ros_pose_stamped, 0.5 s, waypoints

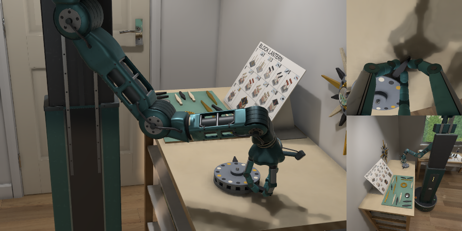R 257 491 29, 1 0 -100, 56 -83 1, 19, tips 0 -19 152, 15 9 152, -16 9 152. Base. Camera 1344 -31 742, -90 21 -39, 22 98 2
pose: {position: {x: 0.2566, y: 0.4915, z: 0.0292}, orientation: {x: 0.956, y: 0.293, z: 0.007, w: 0.001}}
gripper: {position: 0.0193}
thumb: {thumb_x: 0.0000, thumb_y: -0.0187, thumb_z: 0.1524}
index: {index_x: 0.0147, index_y: 0.0085, index_z: 0.1524}
middle: {middle_x: -0.0157, middle_y: 0.0091, middle_z: 0.1524}
base: {forward: 0.0000, left: 0.0000, turn_left: 0.000}

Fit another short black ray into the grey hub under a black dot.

pose: {position: {x: 0.2564, y: 0.4914, z: 0.0377}, orientation: {x: 0.956, y: 0.294, z: 0.006, w: 0.002}}
gripper: {position: 0.0216}
thumb: {thumb_x: 0.0000, thumb_y: -0.0198, thumb_z: 0.1524}
index: {index_x: 0.0158, index_y: 0.0096, index_z: 0.1520}
middle: {middle_x: -0.0167, middle_y: 0.0100, middle_z: 0.1524}
base: {forward: -0.0003, left: 0.0000, turn_left: 0.001}
